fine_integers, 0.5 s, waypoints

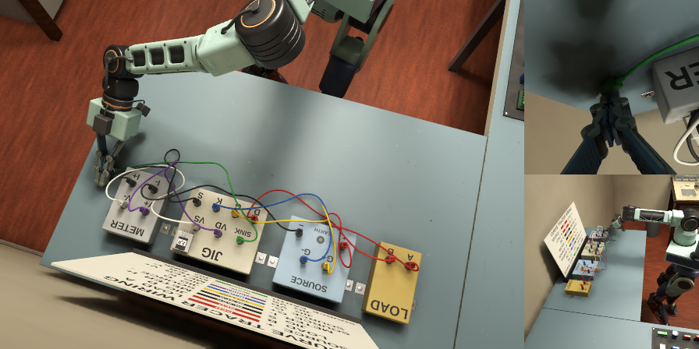R 718 -140 822, 76 14 -64, -18 98 0, 0. Base. Camera 729 342 1772, -23 -18 -95, -58 81 -1
71790,-13972,82202,-2045,22586,928,0,0,0,0

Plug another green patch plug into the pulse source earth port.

71738,-14095,84477,-2023,22610,914,32,7,-4,-1
